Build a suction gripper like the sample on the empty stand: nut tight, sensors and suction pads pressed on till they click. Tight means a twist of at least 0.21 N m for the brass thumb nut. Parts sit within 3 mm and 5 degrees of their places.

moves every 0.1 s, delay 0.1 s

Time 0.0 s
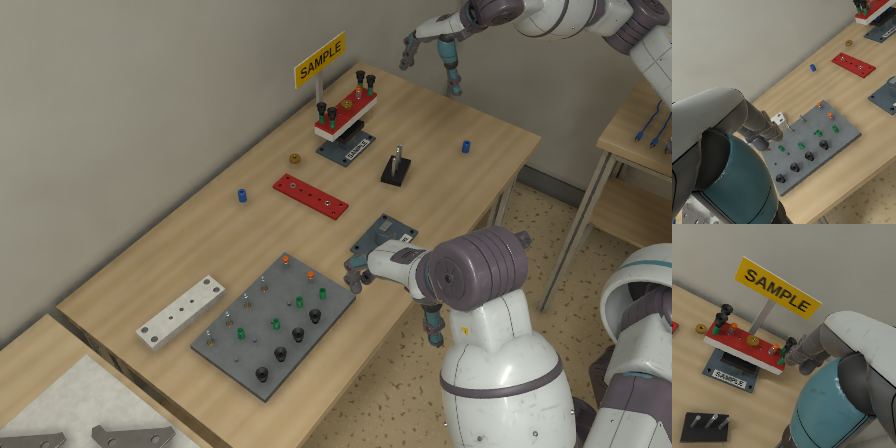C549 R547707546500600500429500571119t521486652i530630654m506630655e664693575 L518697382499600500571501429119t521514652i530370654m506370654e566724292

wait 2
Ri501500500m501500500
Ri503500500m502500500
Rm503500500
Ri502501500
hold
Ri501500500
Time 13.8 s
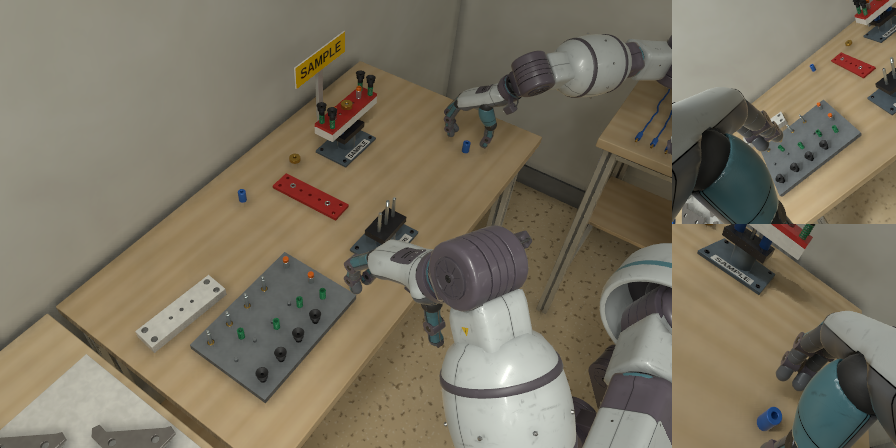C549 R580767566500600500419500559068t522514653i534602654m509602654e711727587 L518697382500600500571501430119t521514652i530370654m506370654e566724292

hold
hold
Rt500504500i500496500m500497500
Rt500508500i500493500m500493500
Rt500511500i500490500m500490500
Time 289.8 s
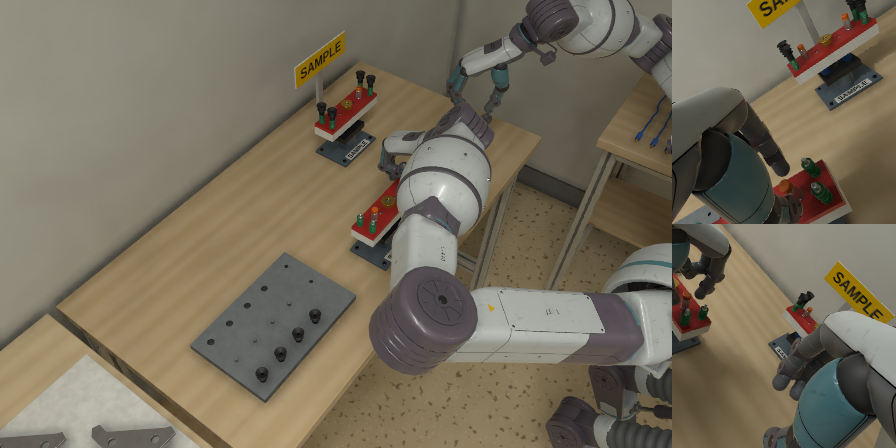C549 R574722539500600500402500519040t522527653i534588655m509589654e691715586 L530740496496600505580506440012t521465653i523419654m509446592e524680366

L500483500
L500491500
hold
hold
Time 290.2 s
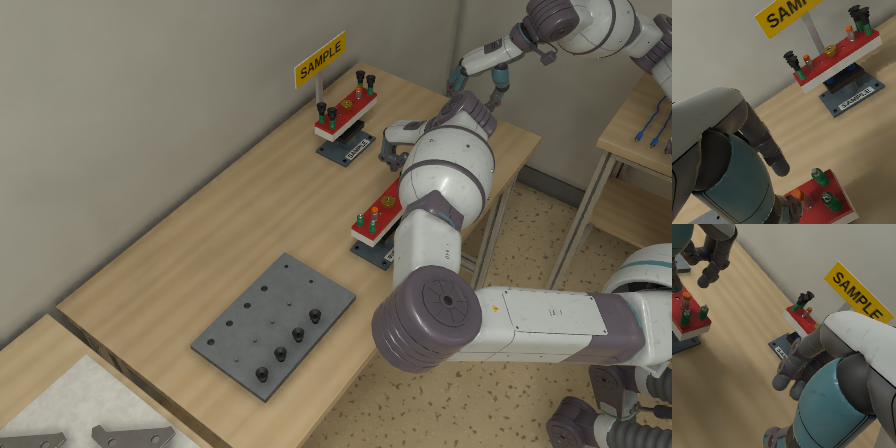C549 R574722539500600500402500519040t522527653i534588655m509589654e691715586 L530735496496600505580506440012t521465653i523419654m509446592e524678366

hold
Lt511495500i500495501m499500504
Lt543477493i499460499m498492531
Lt560454476i503430486m495446561
Lt550436457i508422470m496381538
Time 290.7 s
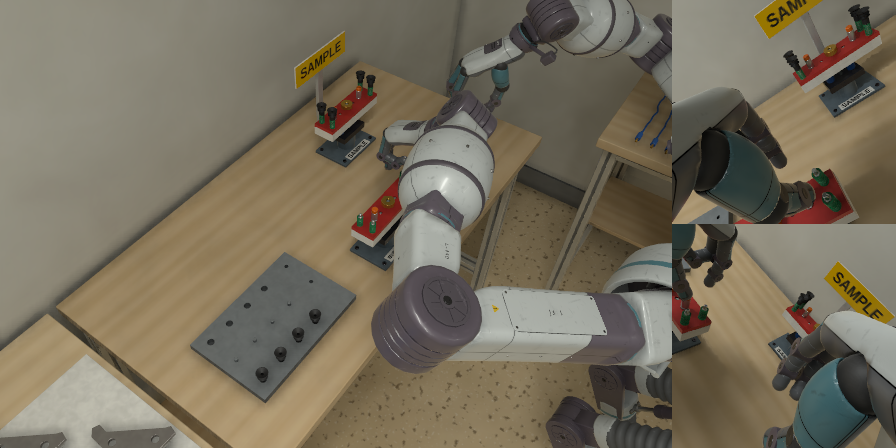C549 R574722539500600500402500519040t522527653i534588655m509589654e691715586 L530735496496600505580506440016t564444647i523379654m507435630e524678366

Lt514432447i513448470m500377498
Lt487450460i511474480m502422471
Lt490478481i507492493m502486490
Lt493495497i499507508
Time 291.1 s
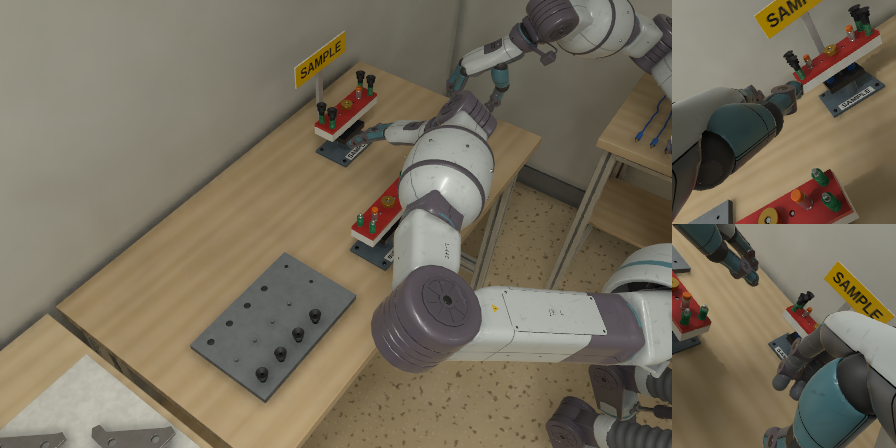C549 R574722539500600500402500519040t522527653i534588655m509589654e691715586 L530735496496600505580506440035t577375593i536326623m506315631e524678366

Lt498514510i491538527m499541522
Lt488530516i489577534m500598508
Lt476546512i493593520m502613467
Lt461554497i498574503m503578445
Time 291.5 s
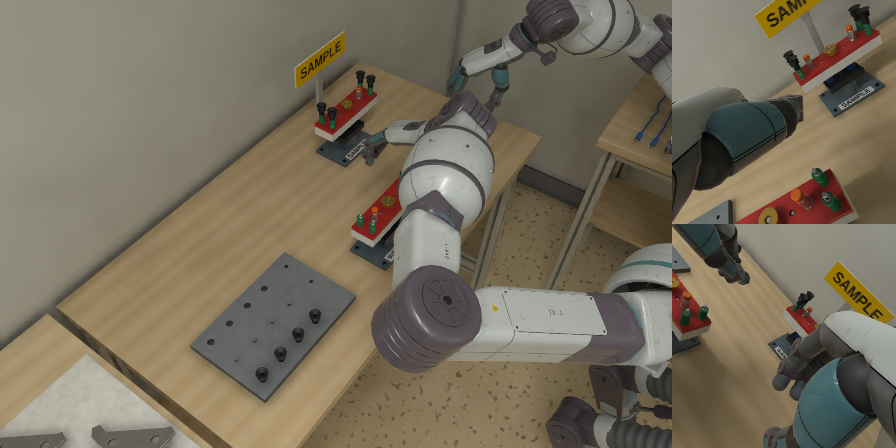C549 R574722539500600500402500519040t522527653i534588655m509589654e691715586 L530735496496600505580506440000t563404609i525399659m506418642e524678366

Lt468540494i500539495m502528457
Lt482520492i501515496
L500500500t492504495i501506498m501502492
Lt497502497i501506498m501500493
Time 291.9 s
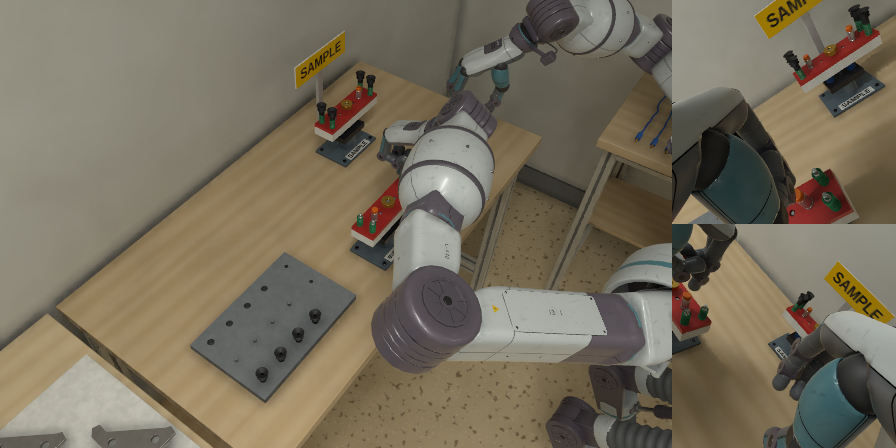C549 R574722539500600500402500519040t522527653i534588655m509589654e691715586 L530735496496600505580506440000t533442602i526438654m508446598e524678366

Rt511506501i500511501m500503501 Lt498502498i501503499m500500495
Rt544527494i502533499m500520505 Lt498502498i500503499
Rt562551477i503562485m500556500 Lt498501498i500500501
Rt551569456i503571469m498579484 Li500501500
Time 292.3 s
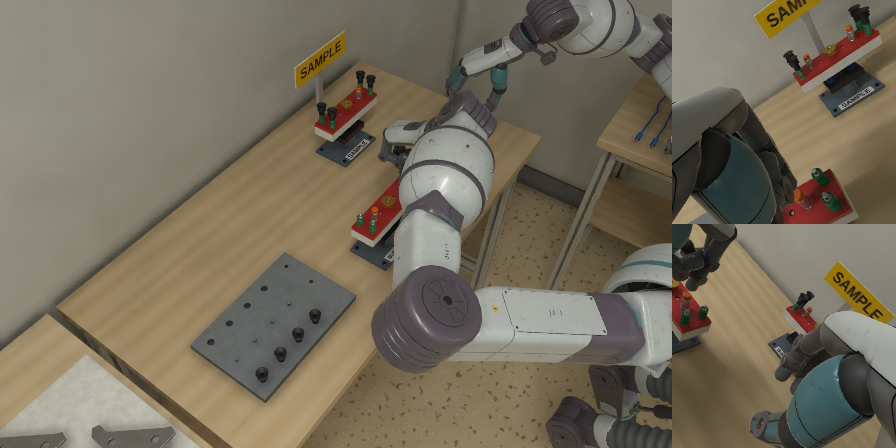C549 R574722539500600500402500519047t566552648i536623653m509614660e691715586 L530735496496600505580506440000t530445600i526441653m508446593e524678366

Rt509574446i501551469m497568474
Rt486553459m498543472 Li500501500
Rt490523480i500506494m499513490
Rt494505497i497493508m499497502
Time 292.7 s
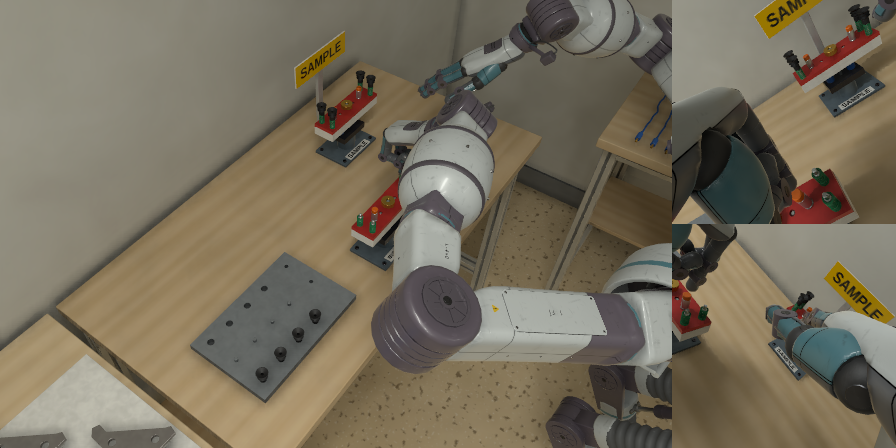C549 R574722539500600500402500519034t578625593i537674623m507685631e691715586 L530735496496600505580506440000t530446600i526440654m508446593e524678366

Rt498486510i490458529m498461522
Rt488469516i489419534m499401511
Rt475453512i493409521m502384464
Rt461446497i498433503m504419441
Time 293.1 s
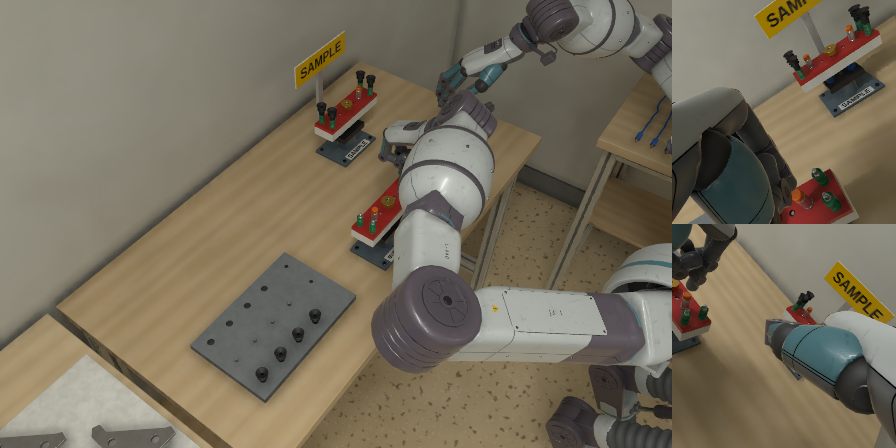C549 R574722539500600500402500519000t563596609i526598659m506582642e691715586 L530735496496600505580506440000t530446600i526440654m508446593e524678366

Rt467459492i500466496m503472452
Rt480476496i499489498m501496482
Rt492495497i500495499m500499494
Rt498498498i500498499m500500498
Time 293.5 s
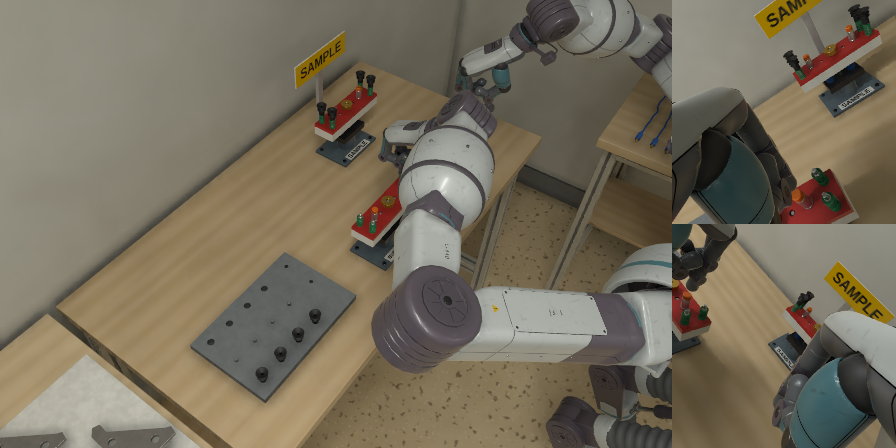C549 R574722539500600500402500519000t532556603i525566655m508554594e691715586 L530735496496600505580506440000t530446600i526440654m508446593e524678366

R495501495500499502500t498499498i501496499 L498496497501501501500
R489503489500497504500t498499498i501495499 L496491493503503502500
R481505480500494506500 L492492487505508504500
R474506473500492509500 L487497480507512506500
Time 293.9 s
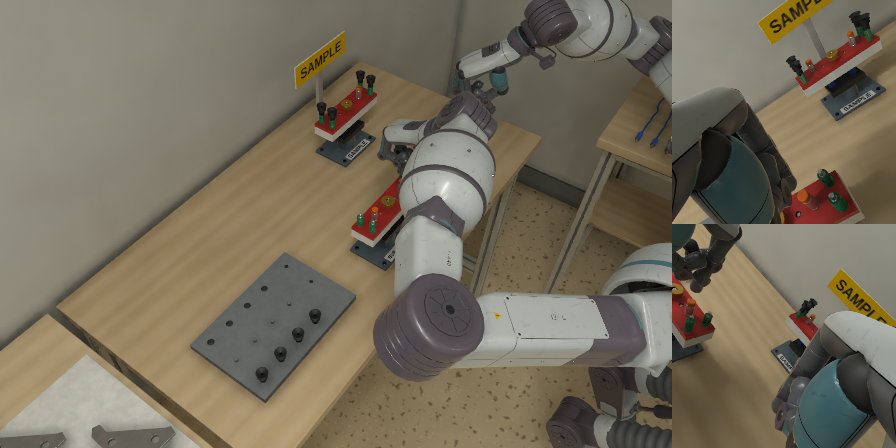C549 R569723535495600499401495514000t530555600i526560654m509555593e688717585 L528732493493599509576511436000t530446600i526440654m508446593e525681359

R469508468500491510500e480514497 L484501476509514506500
R467509467499490511500e480515496 L484503474510515507500
R467509466499490512500 L484503474510515507500
R467510467499490512500 L484503475510515507500
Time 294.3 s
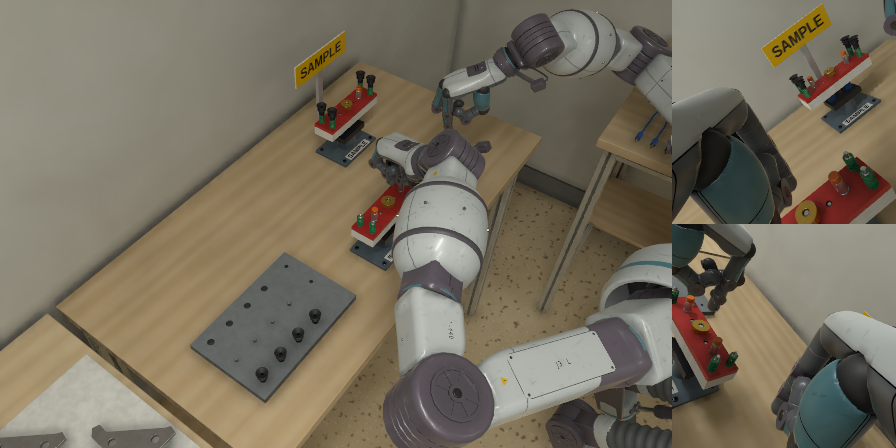C549 R554726520480598497402480500000t529555600i526560654m509555593e678724583 L521733483485596524559528424000t530446600i526440654m508446593e529698336

R467510467499490512500 L484504476509515506500
R467510467499490512500e477523492 L484504477509514506500
R468510468500490512500e478522491 L487505481508511505500
R470509470500490512500e479523490 L491506487506508503500
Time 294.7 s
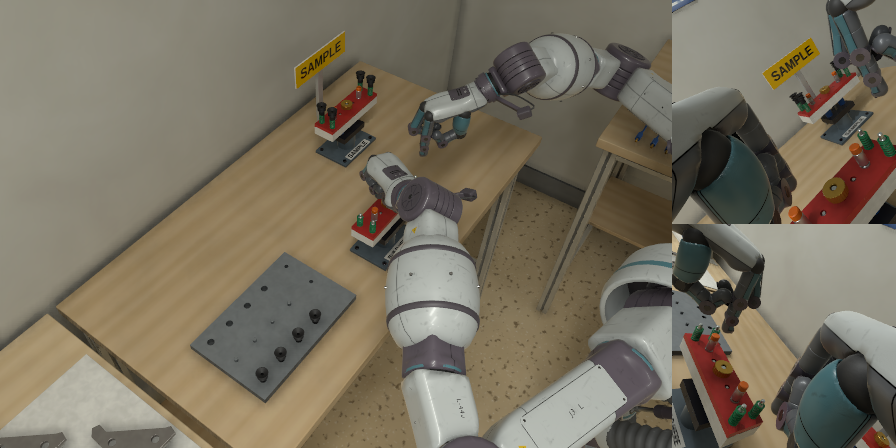C549 R539730506465593493408464486000t529555600i526560654m509555593e667733580 L515734474482590539540543419000t530446600i526440654m508446593e538714319

R476509478499492510500e484521491 L495505494503505501500
R484510486499495506500 L498503498
R492506493499498504500 L500501500500500500500
hold
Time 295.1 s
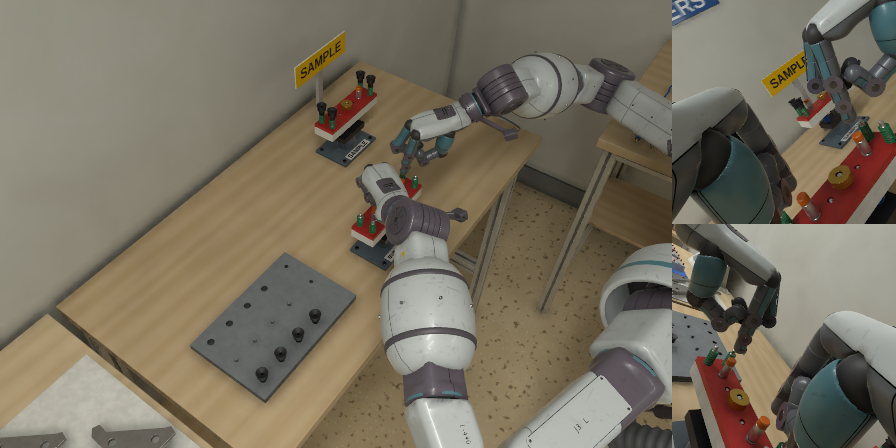C549 R531734499456589489413455479000t529555600i526560654m509555593e662739577 L514735473483589542536546419000t530446600i526440654m508446593e540718316

R500501500
hold
hold
hold
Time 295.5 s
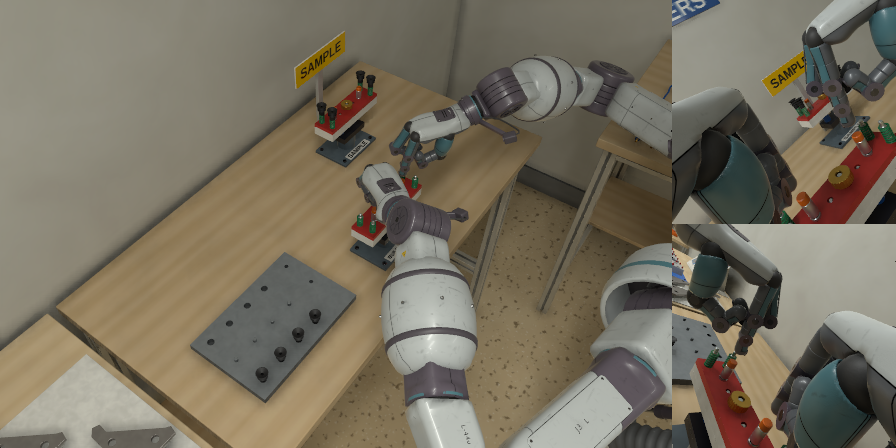C549 R531734499456589489414454479000t529555600i526560654m509555593e662740577 L514735473483589542536546419000t530446600i526440654m508446593e540718316

R501502501501500500500 L501502501
R501504501 L502503501
R501506500 L502505501
R500506500 L501506500
R500505500 L500505500
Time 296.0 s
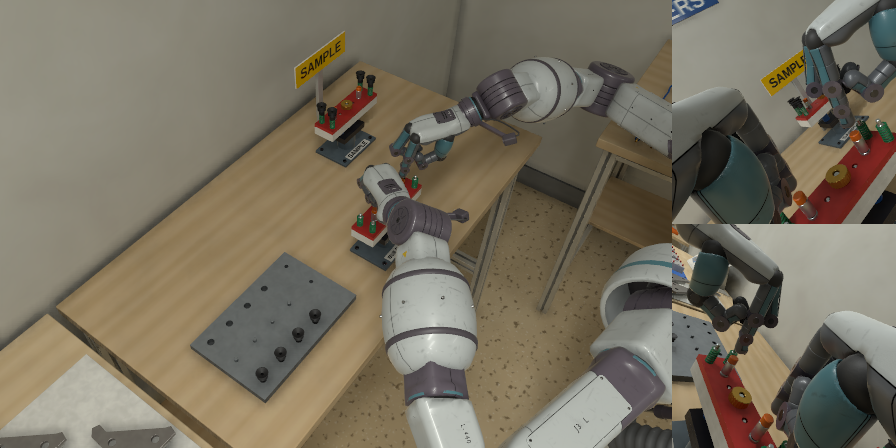C549 R532736499456589490414454479000t529555600i526560654m509555593e663741577 L515737473483589542536546419000t530446600i526440654m508446593e540718316

R500504500 L500504500
R500503500 L500503500
R500503500 L500503500
R500503500 L500503500
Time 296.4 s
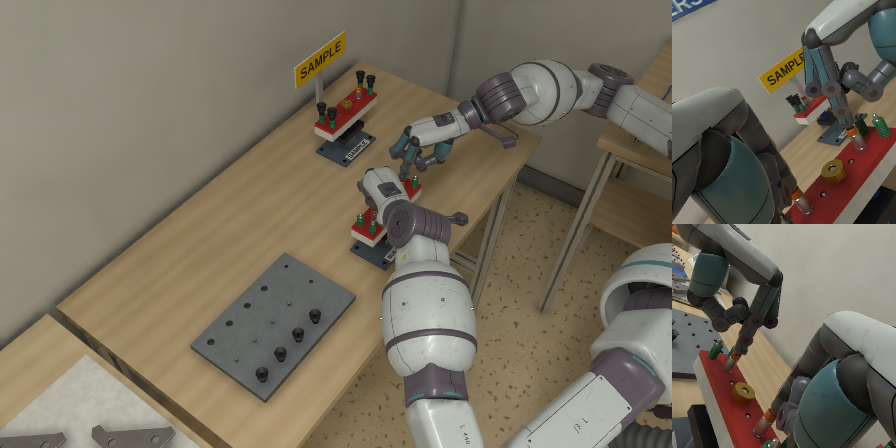C549 R532737499456589490414454479000t529555600i526560654m509555593e663742577 L515739473483589542536546419000t530446600i526440654m508446593e540718316

R500503500 L500503500
R500503500 L500504500
R500504500 L500505500
R499506500 L499506500500500500500
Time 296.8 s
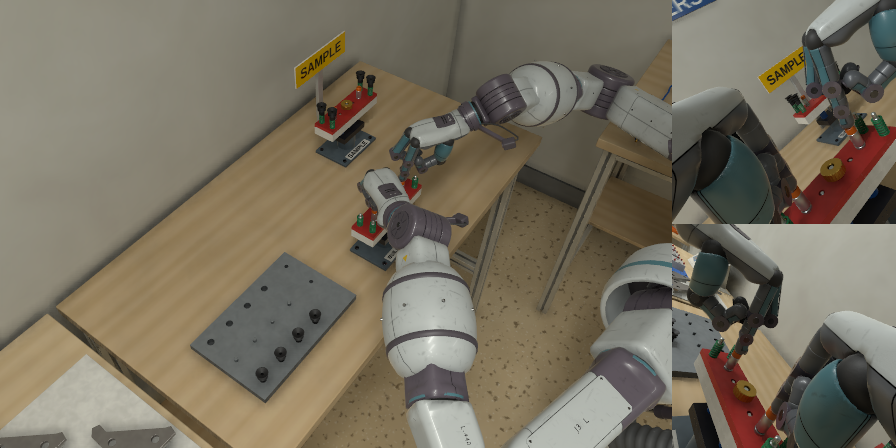C549 R532738499455589490414454479000t529555600i526561654m509555593e663743577 L515739473483589543536546419000t530446600i526440654m508446593e540718316

R499507500i500499500 L499507501
R498507500 L498508501
R498508500i500497499 L498509501
Ri500496499
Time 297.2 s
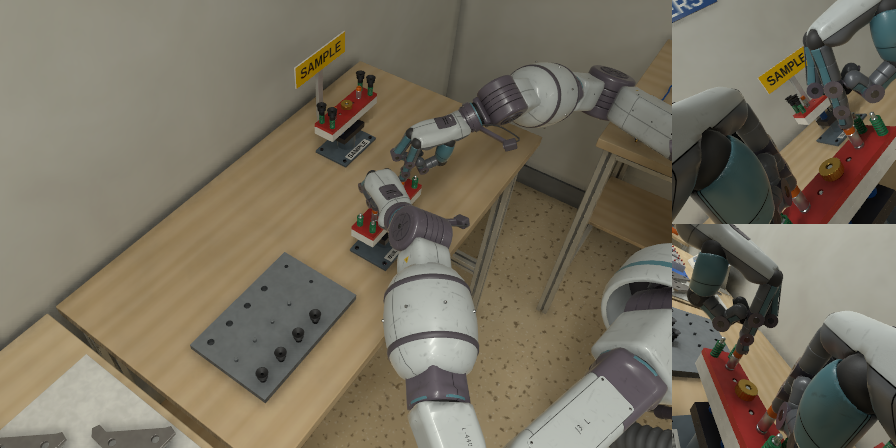C549 R532738499455589490414454479000t529555600i526562654m509555593e663744577 L515739473482588543536547419000t530446600i526439654m508446593e541719316

R497508501i501496499 L498509501
Ri501495498 Li500503499
hold
hold
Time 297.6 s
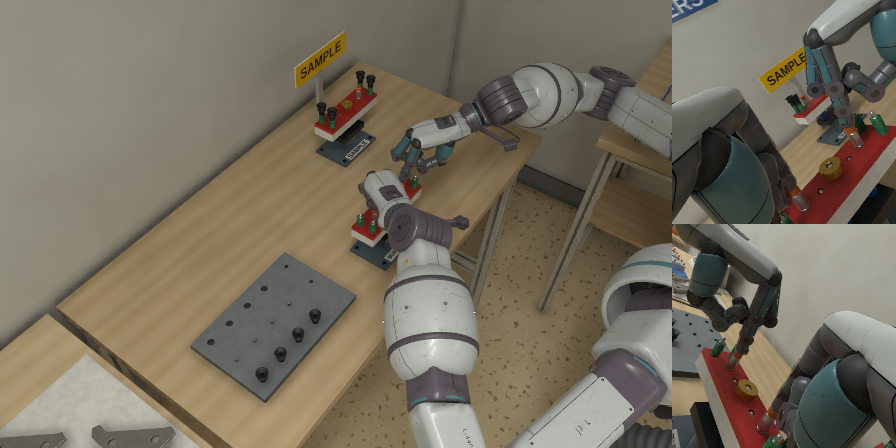C549 R532738499455589489414454479000t529554600i526560654m509555593e664744577 L515740473482588543536547419000t529446600i526439654m508446593e541719315

R497509500i500498499 L498510501i501504499
R497510500 L498511502
R497511500 L498511502i501505498
R497511501
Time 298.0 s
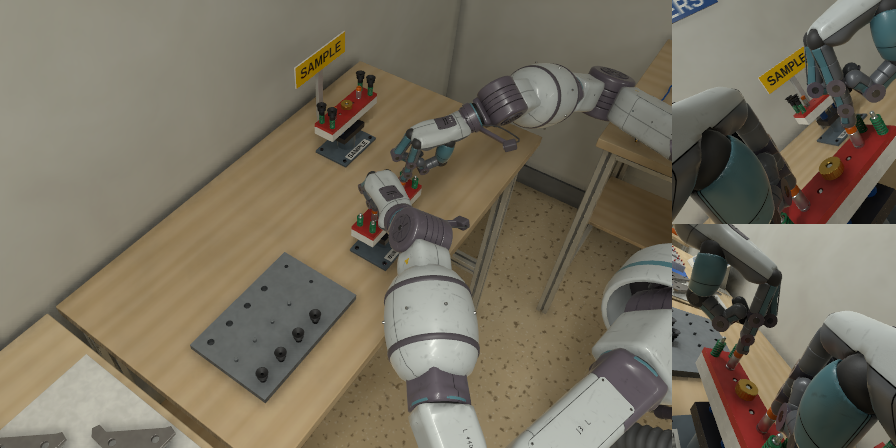C549 R532739499455589490414454479000t529554600i526560654m509555593e664744577 L515740473482588544536547419000t529445600i526438654m508446593e541719315

Ri500499500
R497511500 Li501509497
Ri500497499
Ri501495498 Li501507498
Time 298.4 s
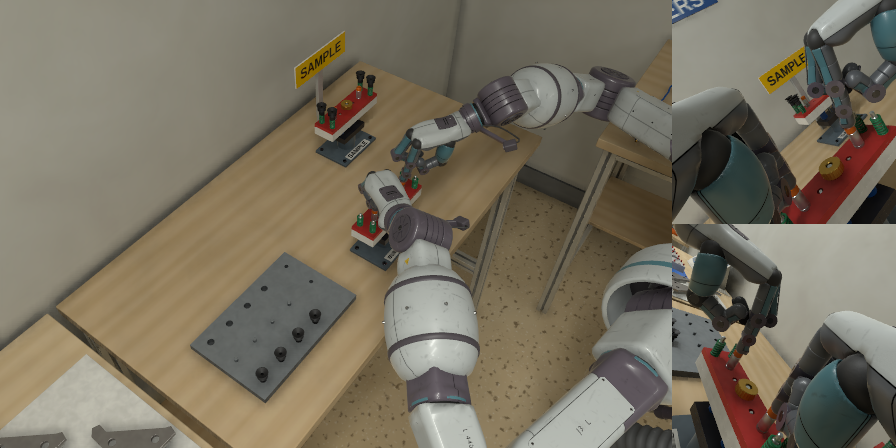C549 R532739499455588490414453479000t529554600i525562654m509555593e664744577 L515740473482588544536547419000t529445600i525439654m508446593e541719315

Ri501494498
R497509500 L498509501i501506498
R497507500i500496499 L498507501i501507498
R497504500i501494498 L498505502
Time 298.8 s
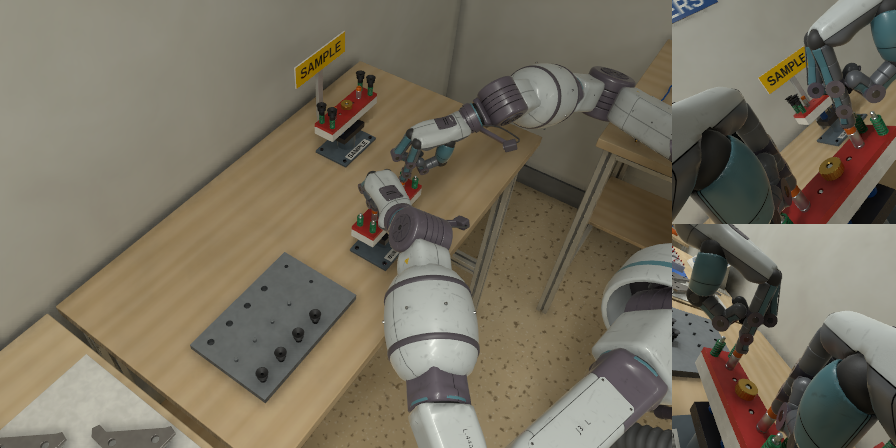C549 R532739499455589489414454479000t529554600i526561654m509555593e664744577 L515740473482588543536547419000t529445600i526439654m508446593e541719315

R497502500 L498502501
R498499500 L499500500
R499497500 L499498500i501506498
R500496500 L500496500i501506498
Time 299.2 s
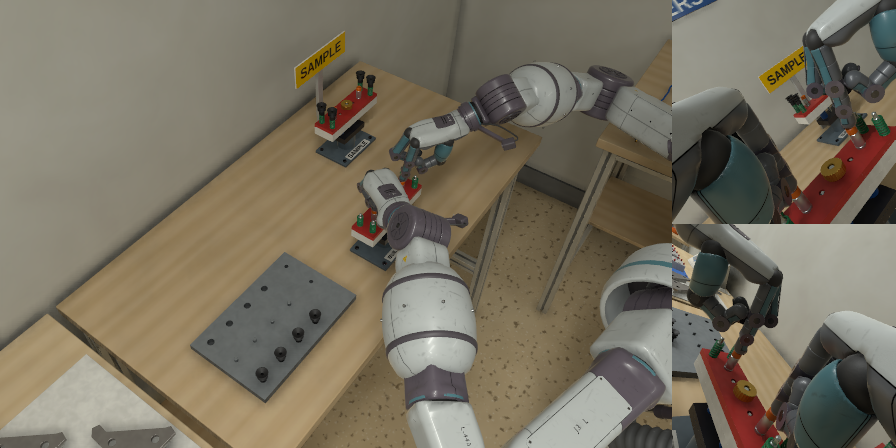C549 R531738499456589489414454479000t529554600i526559653m509555593e663743577 L515739473483589543536546419000t529446600i526443653m508446593e540718316

R500495500 L500495500
R500494500i500501500e499491501 L500495500i500499500
R500494500e501492502 L500494500i500498501
R500493500e500495501 L500493500
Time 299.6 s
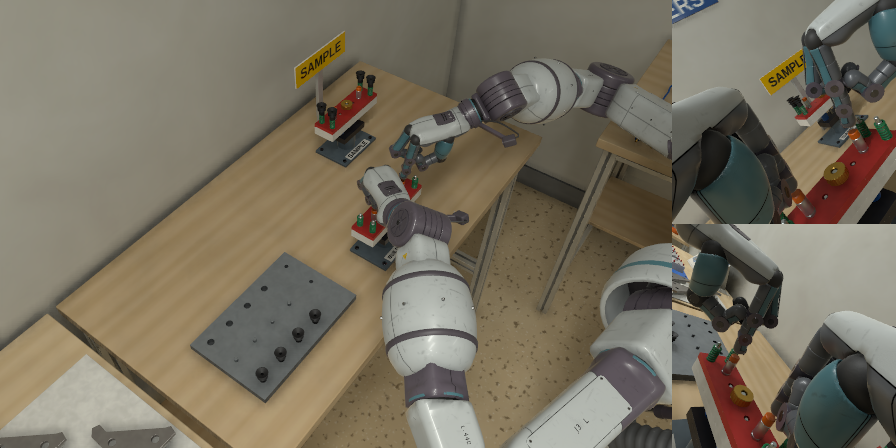C549 R532735499456589490414455479000t529554600i526559653m509555593e663740577 L515737473483589543536546419000t529446600i526441653m508446593e540718316

R500493500i500501501 L500494500
L500496500
hold
hold
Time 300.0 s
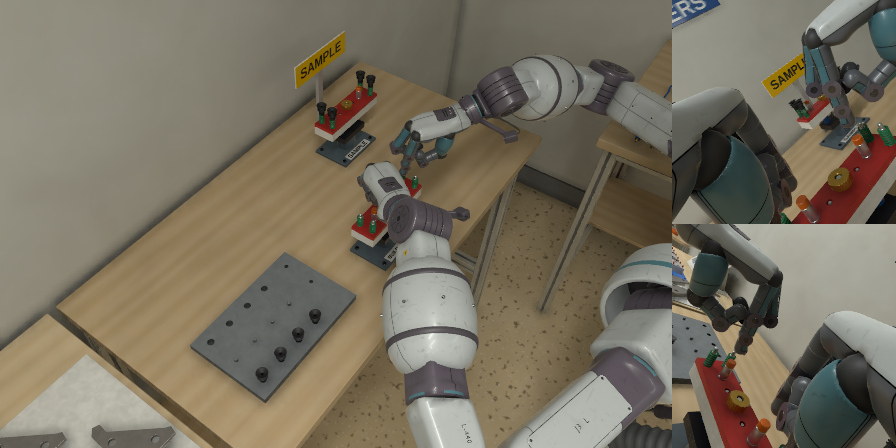C549 R532733499456589490414454479000t529555600i526560654m509555593e662739577 L515735473483589543536546419000t529446600i526441654m508446593e540717316

Ri500499500
R500500500i500498500
Ri500499500
L500499500
L500493500
L500488500
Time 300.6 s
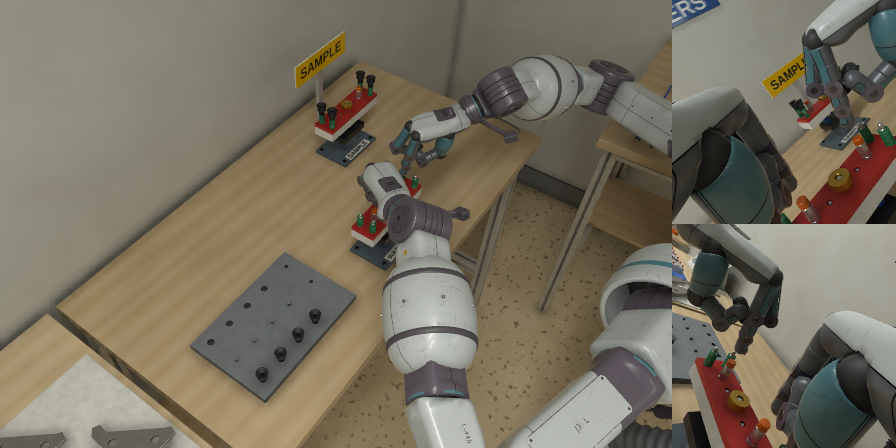C549 R532733499456589490414454479000t529555600i526560654m509555593e662739577 L515734473483589543536546419000t529446600i526441654m508446593e540717316

L500491500
L500497500
hold
hold
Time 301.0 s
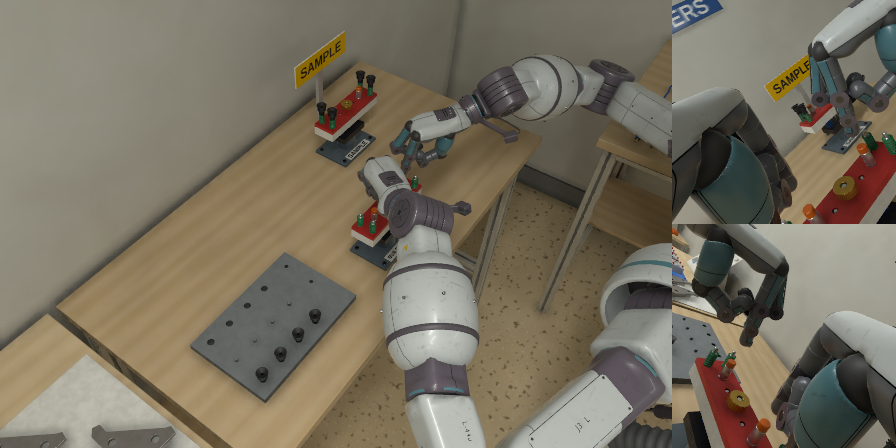C549 R532733499456589490414454479000t529555600i526560654m509555593e662739577 L515731473483589543536546419000t529446600i526441654m508446593e540716317

Lt500499502i499496501
Lt499502521i497479505
Lt496522547i496455505
Lt493550549i497444500
Lt494562529i498451495
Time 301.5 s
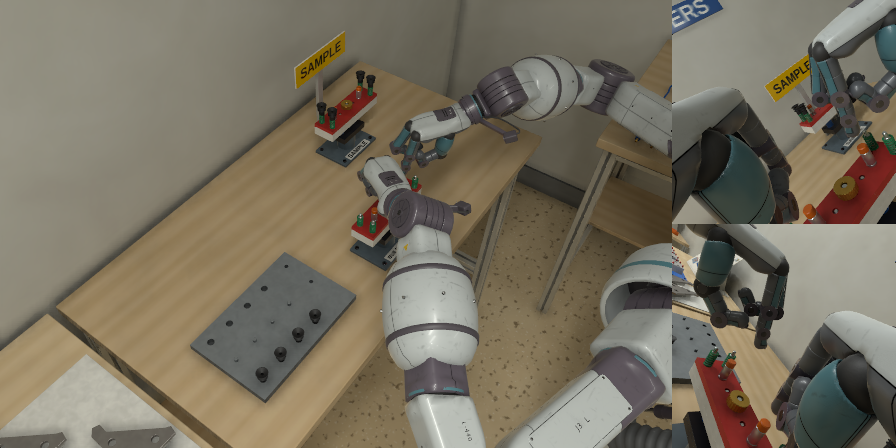C549 R532733499456589490414454479000t529555600i526560654m509555593e662739577 L515731473483589543536546419023t525466646i522401659m508446593e540716317

Lt497543507
Lt499521498i500485496
Lt499509498i500495498
hold
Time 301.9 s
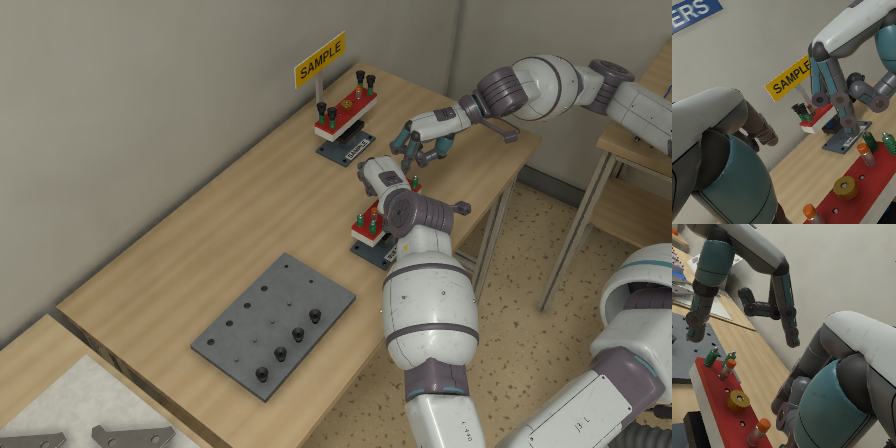C549 R532733499456589490414454479000t529555600i526560654m509555593e662739577 L515731473483589543536546419083t522512652i522372653m508446593e540716317

hold
hold
R502492502500499499500 L500494499t500497501i499503500
R506485506501499498500 L499489498500499500500t500494501i499506500
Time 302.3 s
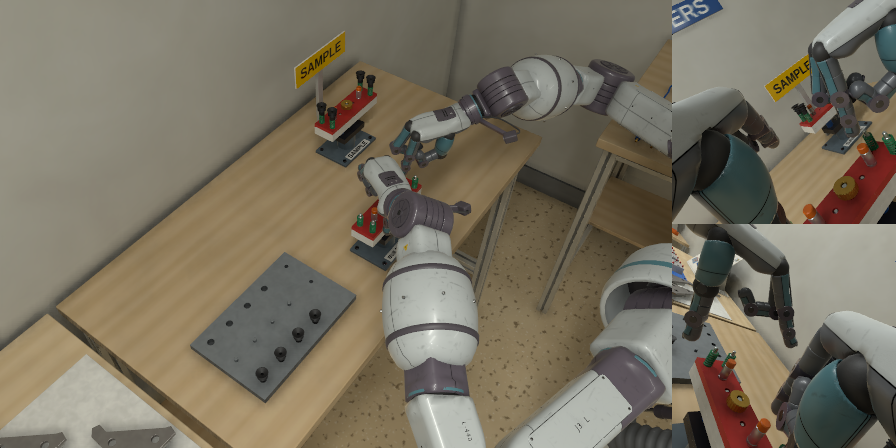C549 R532732499456589489413455478000t529554600i526560654m509555593e662739577 L515730473483589543536546419082t521513652i522378655m508446593e540716317

R516484516501500495500 L493495490498497498500t500491501i499508499
R526487526502500492500 L487506482496494496500t500489501i500505499
R531490532502500489500 L483515477494492496500t500489500
R533493533503500488500e528478511 L482520475494491496500t500489500i500505499
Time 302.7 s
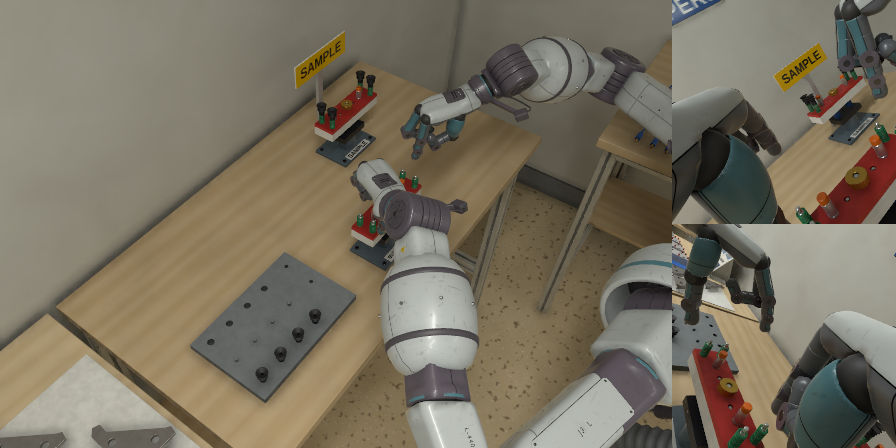C549 R542727509466594492409465477000t529554600i526560654m509555593e670731581 L510732466484592537544540420064t521500653i521387655m508446593e542719314

R534494534503500488500e530478510 L482521475494491495500t500489500i500508500
R535494535503500488500 L481522474493491495500t500490500i500510500
R535494535503500487500 L481521475493491496500t500489500i500510500
R534494535503500487500 L481522475493491496500t500490500i500510500
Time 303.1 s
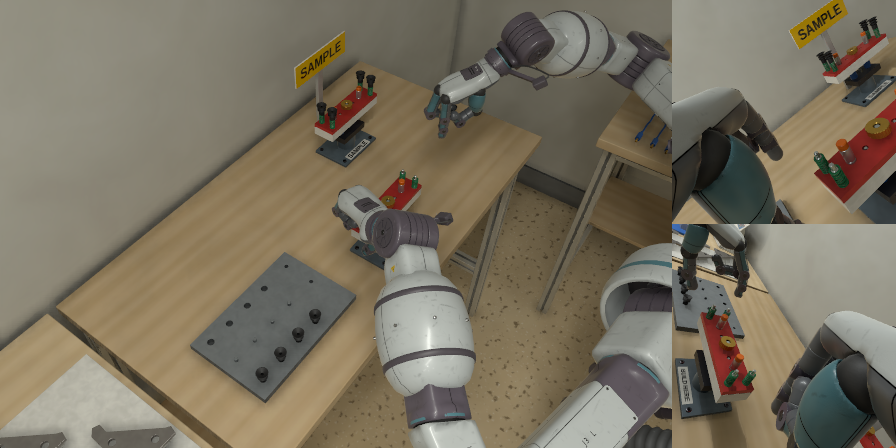C549 R558725524482598496405481476000t529554600i526560654m509555593e682724584 L502742454486595527557530423045t521487653i521399655m508446593e545724311

R532494534502500488500 L481522475493491496500t500490500i501510500
R530495532502500489500 L481522474493491495500t500491500i501511500
R525496525502500490500e515486502 L481522474494491495500t500491500i500506500
R517497517502500493500 L481521475494492496500t500492500i500506500
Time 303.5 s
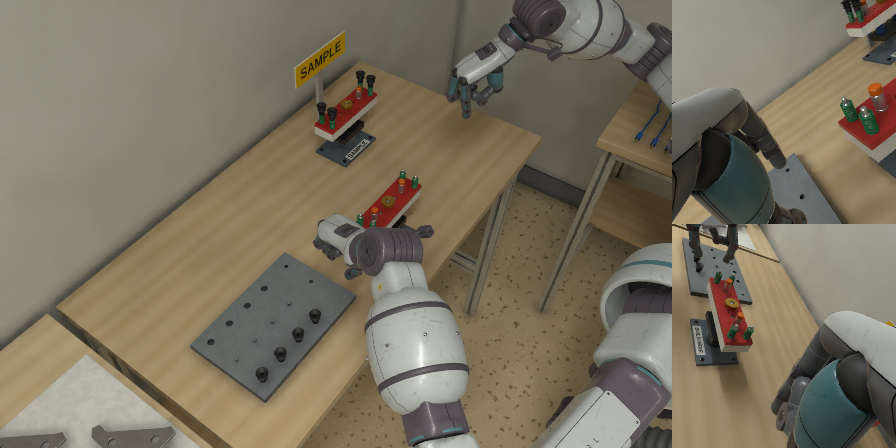C549 R571723537496600499403496476000t529554600i526560654m509555593e691719586 L494751443491598516568518429027t521475653i522410655m508446593e547727308

R508498509501500496500 L481522475493492496500t500499499i500505499e503500495
L481521475493491496500t500501500i500503500
L483521478494492496500t500499500i500501500
L485518481495493497500i500503500
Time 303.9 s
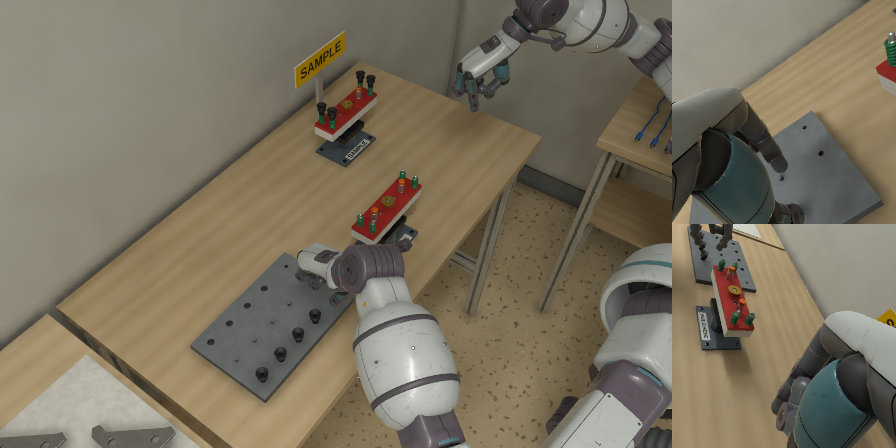C549 R573722539500600500403499476000t529554600i526560654m509555593e692718586 L486761432496600507577507437023t521473653i522413655m508446593e549728307

L491516487496495498500t500499500i500501500
R501500500 L495512493t500499500i500499500
L498507498499499500500t500499500i500499500
L500503500
